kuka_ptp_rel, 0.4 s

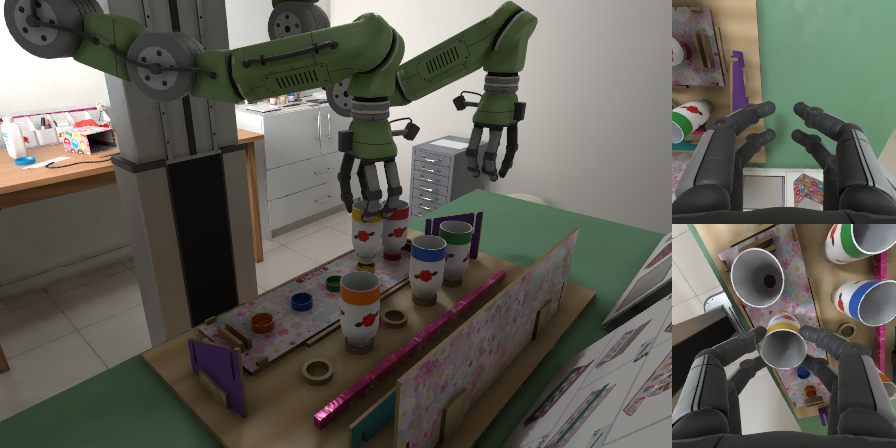R joints -40 -22 79 45 135 126 -165, 388 63 978, 0 0 -100, 95 -32 0, 34, tips 19 -26 146, 18 25 146, -18 24 146, -18 -25 146. L joints 20 0 35 84 105 165 -5, 466 339 999, 0 0 -100, 0 100 0, 19, tips 18 18 146, 18 -17 146, -18 -18 146, -18 17 146. Torso joints 839. Base. Camera 841 -478 1257, -64 66 -40, 72 70 -1

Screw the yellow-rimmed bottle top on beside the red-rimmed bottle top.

R: PTP_REL {A1 0.30, A2 -0.13, A3 -0.84, A4 0.50, A5 1.02, A6 -1.08, A7 0.29}
R: GRIP(19.4)
R: SET_thumb({thumb_x 0.2, thumb_y -2.1, thumb_z 0.7})
R: SET_index({index_x 0.0, index_y 4.4, index_z 2.2})
R: SET_middle({middle_x 0.0, middle_y 4.3, middle_z 2.1})
R: SET_ring({ring_x 0.0, ring_y -3.5, ring_z 2.2})
L: PTP_REL {A1 -0.03, A2 0.08, A3 -0.05, A4 -0.05, A5 0.00, A6 -0.02, A7 0.04}
L: GRIP(19.5)
